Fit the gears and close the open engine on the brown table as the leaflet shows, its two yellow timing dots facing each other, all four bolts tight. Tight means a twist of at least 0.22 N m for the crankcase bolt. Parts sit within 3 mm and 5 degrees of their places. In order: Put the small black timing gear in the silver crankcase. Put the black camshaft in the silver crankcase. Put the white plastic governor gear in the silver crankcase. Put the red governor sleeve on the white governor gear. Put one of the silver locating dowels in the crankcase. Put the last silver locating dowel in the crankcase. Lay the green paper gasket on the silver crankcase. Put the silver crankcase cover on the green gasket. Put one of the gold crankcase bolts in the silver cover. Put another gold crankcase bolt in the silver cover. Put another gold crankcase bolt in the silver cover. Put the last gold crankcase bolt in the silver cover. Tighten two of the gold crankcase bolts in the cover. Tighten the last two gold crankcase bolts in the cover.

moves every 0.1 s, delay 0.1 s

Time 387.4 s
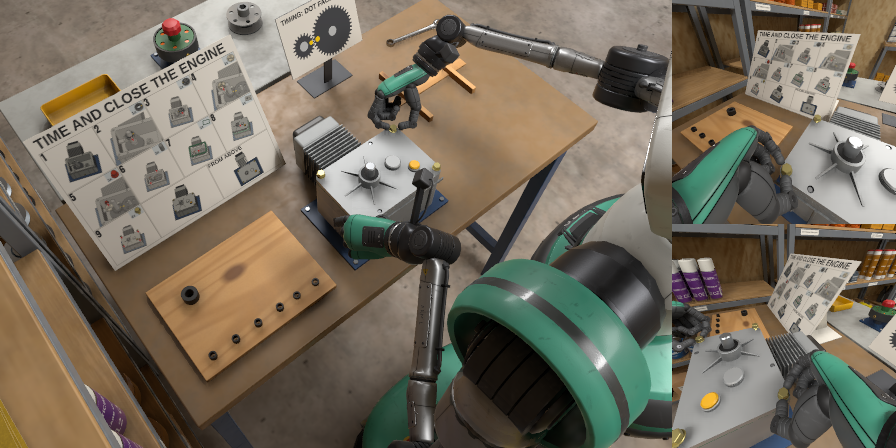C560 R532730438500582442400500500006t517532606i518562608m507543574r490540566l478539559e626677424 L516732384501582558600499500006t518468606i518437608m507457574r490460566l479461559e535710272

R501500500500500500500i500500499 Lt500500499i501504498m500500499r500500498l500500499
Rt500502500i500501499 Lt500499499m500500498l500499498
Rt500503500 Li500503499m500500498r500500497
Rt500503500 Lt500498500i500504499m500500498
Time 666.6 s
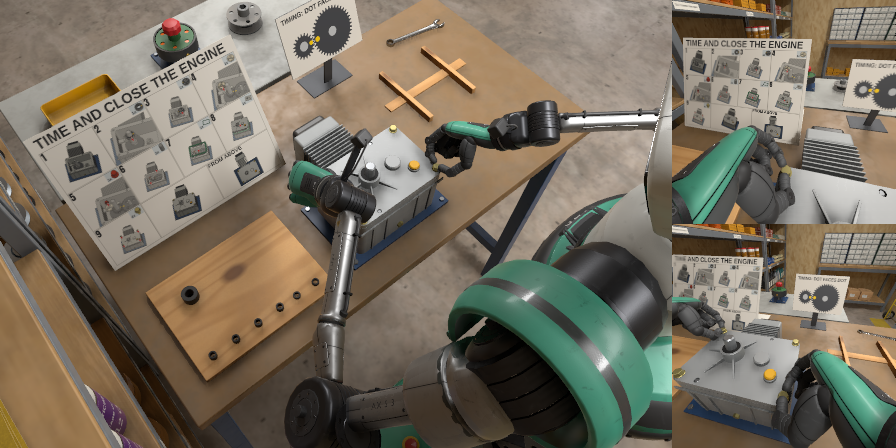C560 R552728414450582473452500588001t519535607i518558608m507544566r490541558l479540553e673688403 L496730409526582551589500454001t516465606i519442609m506457564r491459557l479459552e499690287

R501502497500535500500 L501502503500537500500
R501502497500534500500m500501498r500501499l500501499e472537463 L501502503499535500500
R501502497500533500500 L501502503499534500500t504483490m500499499r500498499
R500502497500532500500 L501502503500534500500
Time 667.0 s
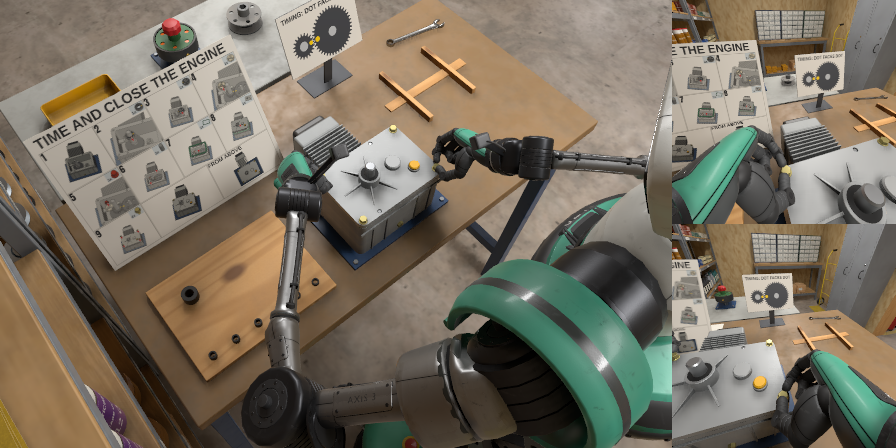C560 R552728415443582499498500600001t519535607i518558608m507544563r490542557l478541551e664703388 L496730409547582532556500417001t516465606i519442609m506456563r490459557l478458551e490678290

R500502498500533500500r499501499 L501502503500535500500
R500502498500534499500e455520471 L501502503500536500500
R499502498500535499500 L502502503500536500500
R499502498500535500500 L502502503500537500500
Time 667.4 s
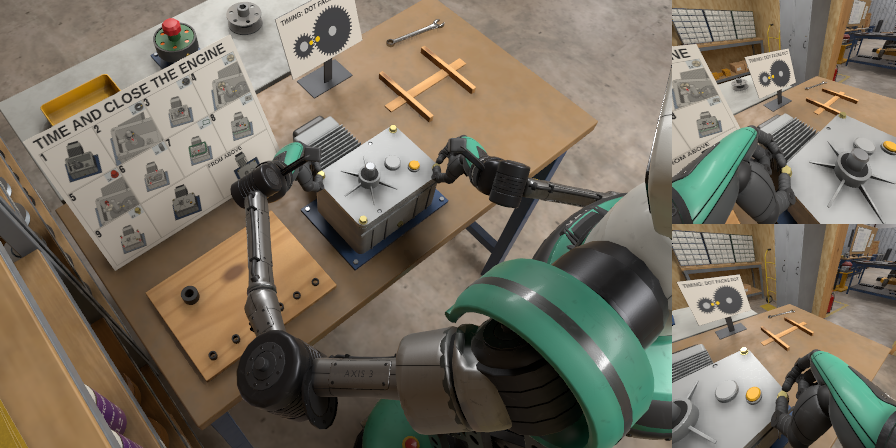C560 R552729415448582525542500591002t519535607i518558608m507545563r490543556l478541551e647711376 L496730409557582506511500401002t517465606i519442608m506455562r490457556l478458551e492678304

R499502498500535500500e451506479 L502502503500537500500
R499502499500527500500t500510494i502490495 L503501502500529500500t502491496i502510494
R499502499500515500500t499500500i500499500 L503501500499516500500t499500500i500501500
Rt500499500i500501500 Lt499501500i499499500
